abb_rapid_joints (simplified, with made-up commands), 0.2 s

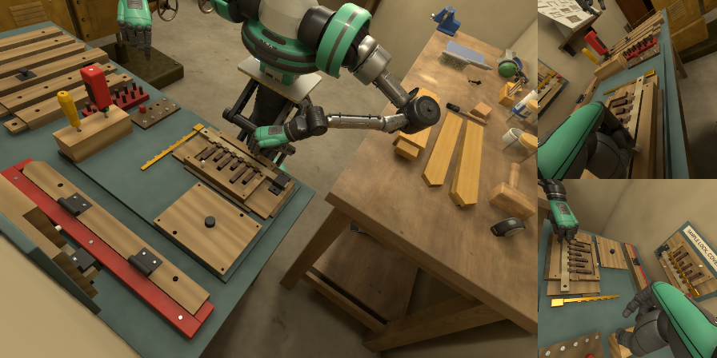R joints 117 81 -94 125 106 -64 -5, 417 -207 1070, 0 1 -100, 64 77 1, 9, tips 15 30 124, 16 64 126, 6 43 74, -10 40 66, -22 39 59. L joints -12 73 -3 140 75 -44 -18, 337 155 878, 8 -12 -99, -50 85 -15, 0, tips 21 -44 80, 17 -46 124, 6 -43 74, -10 -40 66, -23 -39 60. Torso joints 250. Base. Camera 907 410 1515, -61 -20 -77, -54 82 21
T_ROB_R: MoveAbsJ [117.5,80.8,-94.5,124.8,105.7,-64.0,-5.3], v10, fine, tool0;
T_ROB_R: g_MoveTo 8.6;
T_ROB_R: Set_thumb [15.2,29.8,124.1];
T_ROB_R: Set_index [15.8,63.7,125.8];
T_ROB_R: Set_middle [5.8,43.1,74.3];
T_ROB_R: Set_ring [-10.0,39.9,65.9];
T_ROB_R: Set_little [-21.6,38.6,59.4];
T_ROB_L: MoveAbsJ [-12.2,73.2,-2.7,139.6,74.9,-44.1,-17.6], v10, fine, tool0;
T_ROB_L: g_MoveTo 0.0;
T_ROB_L: Set_thumb [21.3,-44.3,80.2];
T_ROB_L: Set_index [17.4,-46.5,124.0];
T_ROB_L: Set_middle [6.3,-43.3,74.0];
T_ROB_L: Set_ring [-10.2,-39.9,66.4];
T_ROB_L: Set_little [-22.7,-39.1,60.0];
Set_torso [250.5];
Set_base [0.0,0.0,0.0];

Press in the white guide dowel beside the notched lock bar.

T_ROB_R: MoveAbsJ [117.5,80.5,-94.5,124.5,105.7,-64.0,-5.3], v10, fine, tool0;
T_ROB_R: g_MoveTo 8.8;
T_ROB_R: Set_thumb [15.9,30.1,124.0];
T_ROB_R: Set_index [15.7,63.7,125.8];
T_ROB_R: Set_middle [5.7,43.2,74.4];
T_ROB_R: Set_ring [-10.0,39.8,65.9];
T_ROB_R: Set_little [-21.3,38.6,59.4];
T_ROB_L: MoveAbsJ [-11.7,72.4,-4.7,138.5,74.1,-43.8,-18.6], v40, fine, tool0;
T_ROB_L: Set_thumb [21.2,-44.4,80.3];
T_ROB_L: Set_index [14.6,-57.8,127.0];
T_ROB_L: Set_middle [6.1,-42.9,74.6];
T_ROB_L: Set_ring [-10.7,-39.9,67.2];
T_ROB_L: Set_little [-22.6,-39.1,59.9];
Set_base [0.0,0.1,0.0];
